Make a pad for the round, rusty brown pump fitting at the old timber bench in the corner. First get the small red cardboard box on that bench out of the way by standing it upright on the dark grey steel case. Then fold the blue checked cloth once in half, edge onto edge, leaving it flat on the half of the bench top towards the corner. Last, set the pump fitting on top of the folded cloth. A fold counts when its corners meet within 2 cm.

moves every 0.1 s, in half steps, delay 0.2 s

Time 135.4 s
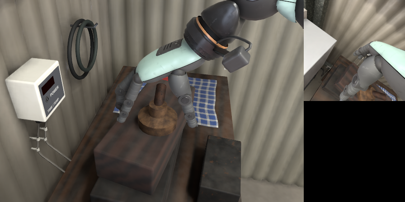C536 R501567335500600500401500517096t515488623i526605624m505606625r484606622l460602603e583521375

hold
R500502504497500502500t500501500i500499500m500499500r500499500l500499500
R501502511490498508500
R505506529486496512500
R509508550485494518500l500499501
R511510569484492520500
R513514586488490520500l500499501
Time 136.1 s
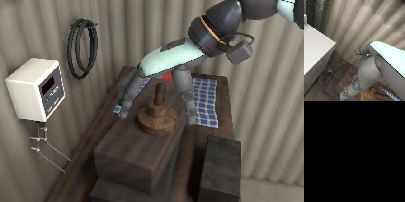C536 R501568339493599492401494515096t515489623i526604625m505606625r484605622l460601603e586529381

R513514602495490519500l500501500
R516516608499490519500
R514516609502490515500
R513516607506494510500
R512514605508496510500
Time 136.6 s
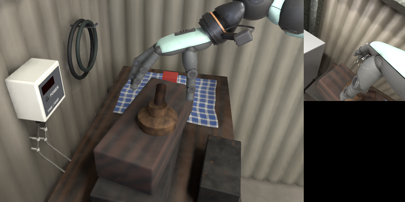C536 R504572365477596485403477506096t515489623i526604624m505606625r484605622l461600604e601551408

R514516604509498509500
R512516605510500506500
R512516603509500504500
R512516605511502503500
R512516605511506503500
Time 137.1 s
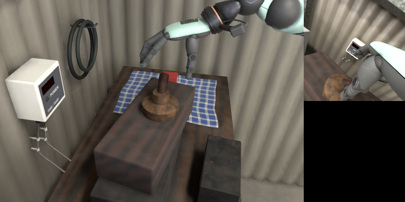C536 R508575395470595492405470501096t515489623i526604624m505606625r484605622l461600604e617558429

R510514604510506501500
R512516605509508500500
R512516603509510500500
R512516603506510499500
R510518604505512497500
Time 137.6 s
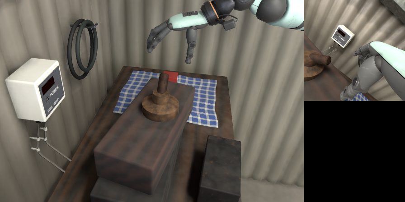C536 R512580424469595502405469504096t515489623i526604624m505605625r484605622l461600604e631559437

R512522603507512496500
R511530602506512494500
R510538600505512493500
R507546595503510489500
R508556589500508488500
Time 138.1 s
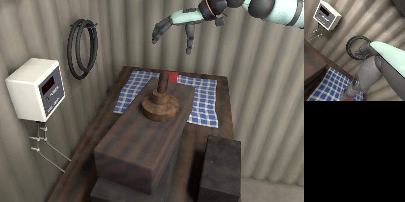C536 R515587453474596511405473513096t515489623i526604624m505605625r484605622l461600604e636558435

R505564584498506488500
R505574575496504484500
R503580567492502482500
R503582555489500481500
R502574545489498483500
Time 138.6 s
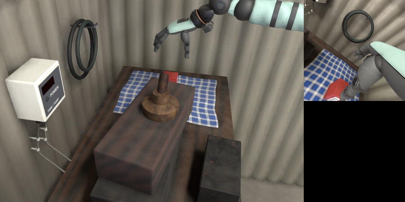C536 R517605477488599510403486518096t515489623i526604624m505605625r484605622l461600604e627559436

R502558529489496488500
R503536517492498490500
R501516506
R500504500499500498500
R500500500
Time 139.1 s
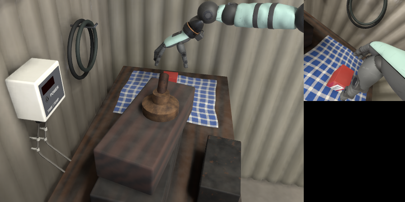C536 R519621485500600500401500517096t515489623i526604624m505605625r484605622l461600604e616558444

hold
hold
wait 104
R497518499t500507501i499494501m500498500r500498500l501498501
R495536498t500509501i499492501m500495500r500495500l501496502
R494546497500498500500t500508501i499493501m500495500l501496502
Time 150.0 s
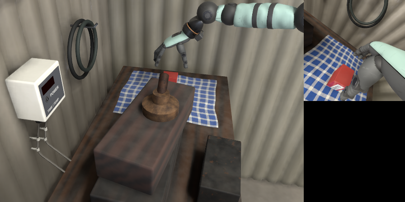C536 R518621485500600500401500517096t515489623i526604625m505605625r484605622l461600604e616558444

R495552498t500506500i500495500m500495500r500495500l501495502
R499556498t500506500i500496500m500495500r500495500l501496502
R500554500t500506500i500496500m500495500r500495500
R500544500t500507500i500496500m500495500r500495500l501497501
R500532500t500506500i500496500m500495500r500495500l501495501
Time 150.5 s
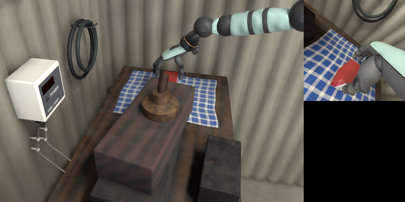C536 R517635485500600500401500516078t515502624i525593626m505597625r485597622l462592608e613557446

R502518499t500505500i500496500m500495500r500495500l501496501
Rt500505500i500496500m500495500r500495500l501497500
Rt500499500i500496500m500495500r500495500l500500499
Rt500499500i500496500m500495500r500495500l500502498
Ri500496500m500495500r500495500
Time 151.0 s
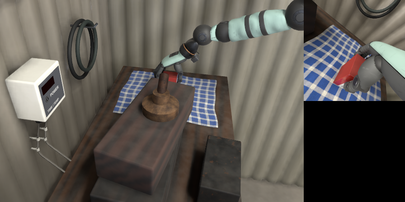C536 R518641485500600500401500516064t515509624i524587626m505589625r485589622l465581611e610557447

Ri500495500m500495500r500495500
Ri500495500m500495500r500495500l500498499
Ri500495500m500495500r500495500l501495500
Ri500501500m500495500r500495500l501494500
Rm500495500r500495500l501494500
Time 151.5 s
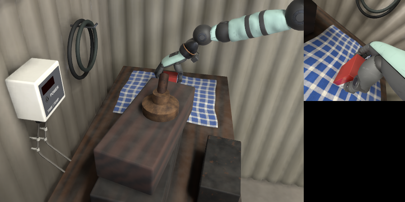C536 R517641485500600500401500516059t515507624i524581626m505581625r486581622l465582609e610557447

Rt500504500i500498500m500499500r500495500
Rt500513500i499493500m500499500r500499500
R500498500t500520499i499490499m500497499r500499500
R500480500500504500500t500521498i499491498r500498499
R503458498500508500500t501521497i499489498m500493498
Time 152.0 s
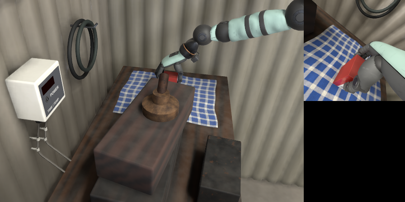C536 R518641485500600500401500516056t515508624i523579626m505579626r486578622l466575609e610557447

R515440490500510500500t501520498l500498500
R530432476500510500500i499488499
R552440462500510500500m500493499
R569454451500508500500
R579462445500506500500
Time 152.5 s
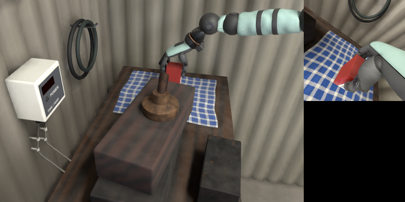C536 R522627481500600500403500524054t515509624i523578625m505579625r486579621l466573609e618558441

R578464443
R575466442
R571468438500496500500
R565470427500492500500
R557474421499486498500
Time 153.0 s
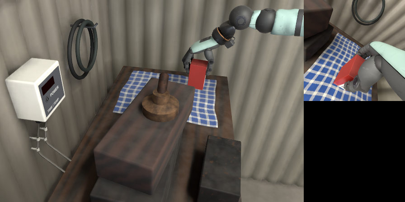C536 R543617465500600500404500527054t515509624i523578626m505578625r486578621l466573609e643557427

R543480412499478498500
R531484407500470500500
R520488404500466500500
R509492406498466501500t502521498i499489498
R499496407498466501500
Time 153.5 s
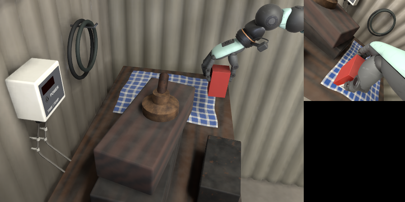C536 R556611442500600501400500508054t515509624i523578626m505578625r486578621l466573609e663551427

R493500405499464498500
R487502402499464498500
R485502399498466501500
R487502398498468501500
R487502398498468501500
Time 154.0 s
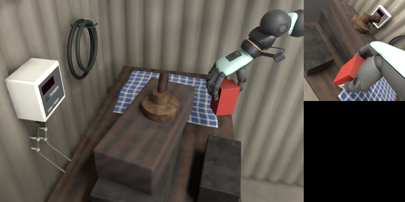C536 R555610415500600501403500474054t515509624i523578625m505578625r486578621l466573609e662552442

R485502399500470500500
R485502399499474498500
R485502399497478499500
R487506407498480501500
R492522431500486500500
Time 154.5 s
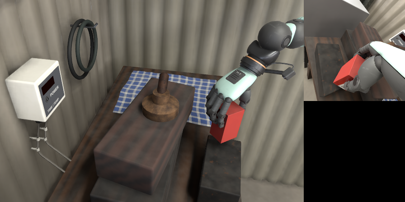C536 R551611387500600500414500448054t515509624i523578625m505578625r486578621l466573609e645556446

R495538462500494500500
R498540485
R500530496
R500514500
R501504502
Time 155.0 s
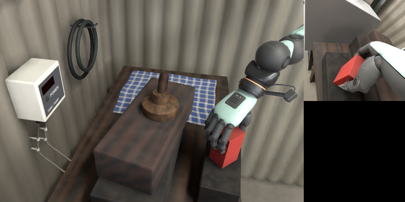C536 R549619373500600501419500441054t515509624i523578625m505578625r486578621l466573609e634558442

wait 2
Rt501510499i500495499m500497499r500499500
Rt501500500i500499500m500499500r500499500
R500502500t500499500i500501500m500501500r500501500l500501500
hold
Rt499500500i500501500m500501500r500502500l500502500
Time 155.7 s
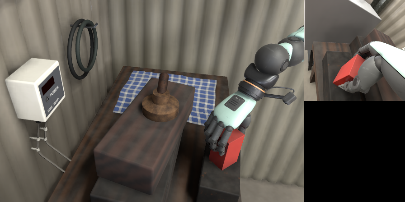C536 R549620374500600500419500441057t516507624i523579625m505579625r486578621l466573609e634558442

Ri500501500m500502500r500502500l500502500
Rt500496500i501505500m500506500r500505500l499505500
Rt500493500i501509500m500510500r499509500l498511500
Rt500492500i501511500m500511500r499511500l497513500
Rt500496500i501508500r499509500l498510499
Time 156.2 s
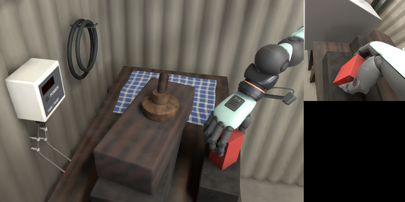C536 R549620374500600500419500441064t515504624i524583625m505584625r486583622l465578609e634558442

Rt501500500
Rt500501500l499503499
Rt500501500
hold
R500488500
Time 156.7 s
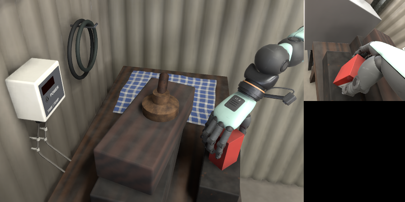C536 R549620374500600500419500441078t515500624i525593625m505593625r485594622l463590609e634558442

R500470500500498500500
R500452500498496501500
R501438502496496505500
R501448502496496505500
R501476502
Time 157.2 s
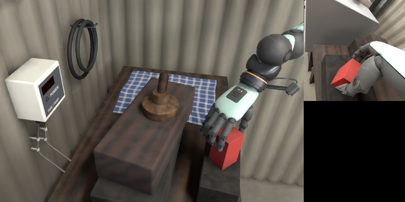C536 R549612374499600499420499440078t515500624i525593625m505593625r485594622l462593608e635558442

hold
hold
R502492537497506504500t500502500i500498500m500498500r500498500l500499501
R504484578497514506500t500506500i500495500m500495500r501494500l501496502
R510494600500520504500t500509500i499492500m500492500r501491500l502493501
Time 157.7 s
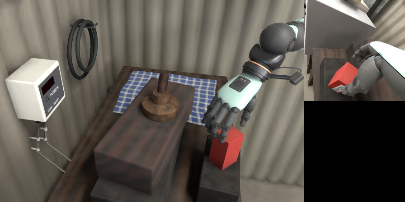C536 R549607374497600497421496439078t515500624i525593625m505593625r485594622l462593608e637558443

R505504600501522502500t500511500i499490500m500490500r501490500l502490501
R505512605500524500500t500511500i499490500m500489500r501490500l502491500
R505512605500526500500t500511500i499490500m500489500r501490500l501493499
R504512603501530502500t500510500i499489500m500489500r501490500l501493499
R503510604501532502500t500510500i499490500m500495500r501490500l502492500
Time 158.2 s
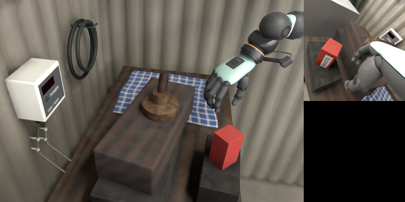C536 R551607402494600497410493457051t515514624i523580625m505579626r486580622l465579610e654554445

R498510604502532499500t500502500i500495500m500495500r500495500l501496500
R488508603502532499500t500503500i500497500m500496500r500497500l501496500
R473506600502532499500t500502499i500497499m500498499
R458502594502528499500t501515497i499491498m500497499
R437498581501518497500t500501500i500500501m500499500
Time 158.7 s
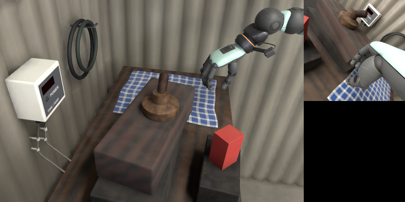C536 R550609431493600500401493486031t515523624i522569625m505569625r487569622l467570609e662552430

R421494564499510498500t500505499i500498500m500498500
R408490549t500495502i500504501m500500501
R405490534501498497500
R398486522501492497500t500496501m500501500
R396484514501490497500i500501500
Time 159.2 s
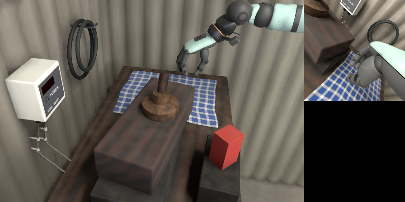C536 R530608449495600500400495498023t515528624i522566625m505567625r487569622l467569609e641558430

R397486512501490497500
R397486512499488498500
R398484513499484498500
R398484513501482497500
R398486513501478497500
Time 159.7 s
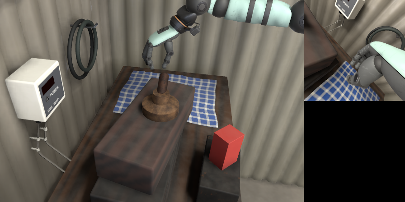C536 R501605454498600500401498487027t515526624i522568626m505568625r487569622l467569609e610557442

R399486512500474500500
R410486511500474500500
R427490508501472497500
R448494506499478498500
R471496505500486500500
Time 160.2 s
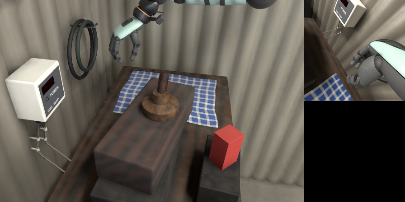C536 R475601457500600500406500465027t515526624i522568626m505568625r487569622l467569609e579543455

R491502500500492500500
hold
hold
hold
R500502500
R500510500e500512500
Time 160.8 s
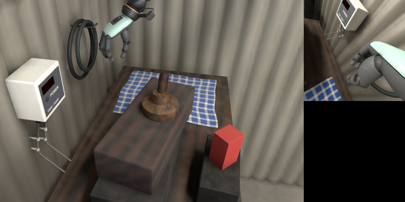C536 R469600458500600500411500455027t515526624i522568626m505568625r487569622l467569609e567534459

R500522500e500524500
R502534499e500536500
R500542500e500540500
R500552500e500542500
R500550500e500542500
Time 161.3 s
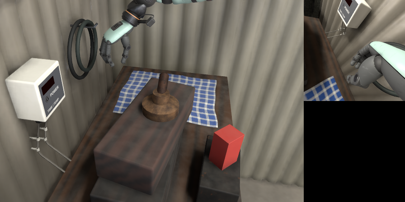C536 R469605458500600500411500455027t515526624i522568626m505568625r487569622l467569609e567538459

R500546500e500540500
R500540500e500540500
R500538500e500540500
R500540500e500540500
R500538500e500540500
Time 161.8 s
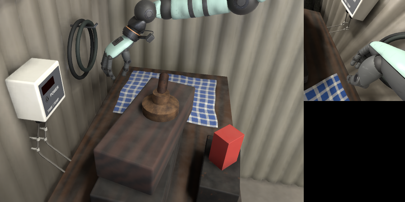C536 R469619458500600500411500455027t515526624i522568626m505568625r487569622l467569609e567550459

R500536500e500540500
R500538500e500540500
R500540500e500540500
R500540500e500540500
R500538500e500540500
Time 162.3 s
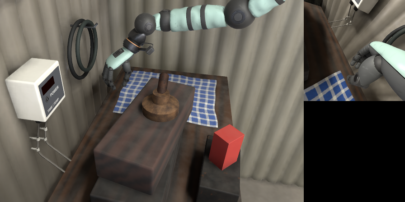C536 R469630458500600500411500455027t515526624i522568626m505568625r487569622l467569609e567561459

R500540500e500540500
R500540500e500540500
R500538500e500540500
R500530500e500540500
R500522500e501534502
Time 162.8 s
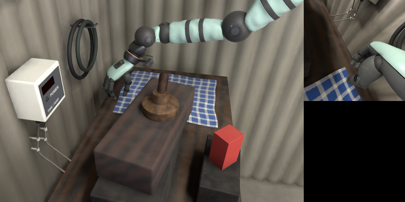C536 R469641458500600500411500455027t515526624i522568626m505568625r487569622l467569609e567572459

Re500518500
hold
hold
hold
R500502500
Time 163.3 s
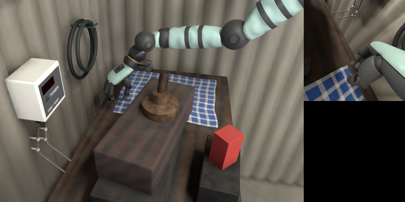C536 R469645458500600500410500455027t515526624i522568626m505568625r487569622l467569609e567579459

hold
R500508500500496500500
R502518499500490500500
R502526499500486500500
R503532496500484500500
R501530497500486500500
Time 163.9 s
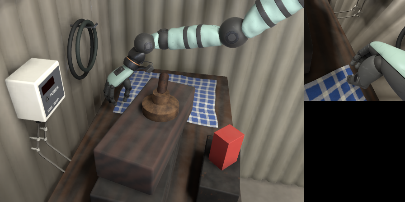C536 R469648458500600500413500451027t515526624i522568626m505568625r487569622l467569609e566578460

R502524499500492500500
R500518500
R500516500
R500510500
hold
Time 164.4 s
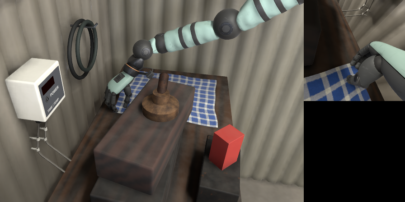C536 R469654457500600500417500444027t515526624i522568626m505568625r487569622l467569609e561571462

hold
Rt500503500i500497500m500498500r500497500l501497500
Rt500505500i500495500m500496500r500495500l501495500
Rm500496500r500495500l501495500
Rt500505500i499495500m500495500r500495500l501495500
Rt500505500i499495500m500495500r500495500l501495500
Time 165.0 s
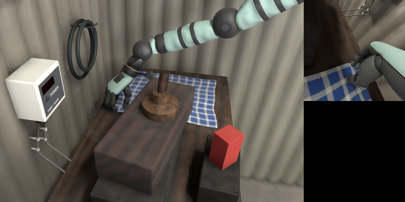C536 R469655457500600500417500444022t515528625i522564625m505565625r488565622l468566609e560571463

Rt500505500i499494500m500495500r500495500l501495500
Rt500506500i499494500m500495500r500495500l501495500
R503506498t500506499i499494499m500495500r500495500l501494500
Rt500507499i499494499m500495500r500495500l501494500
Rt500506500i499495500m500495500r500495500l501494500
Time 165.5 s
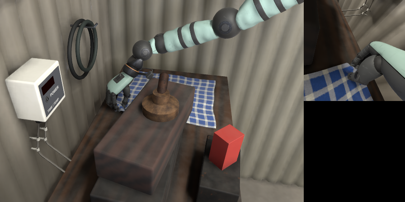C536 R469655457500600500417500444008t515534625i521556626m505557625r488557622l470558610e560571463

Rt500505500i500496500m500495500r500495500l501494500
Rt500506500i500495499m500495500r500495500
Rt500502499m500494500r500495500
Rt500507498m500498499
Rt501513496i499493498m500498498
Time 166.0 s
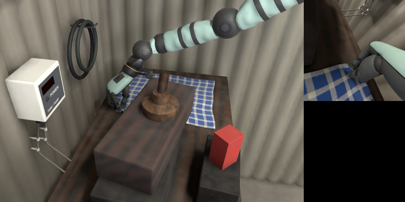C536 R469654457500600500417500444000t515537626i521552626m505551626r489550622l471549610e560571462

Rt501518495i499492497m500497498
hold
hold
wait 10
R508494502498506501500
R516478505497514504500
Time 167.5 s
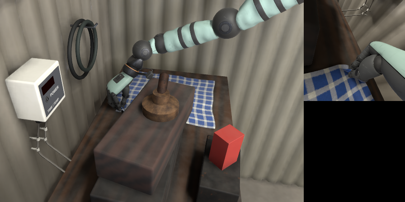C536 R469655457500600500417500444000t515537626i521550626m505551626r489547622l472549610e560571462

R524466510497520506500
R523456512497526506500
R526452518497530506500
R533452523495532507500
R540452531496534509500
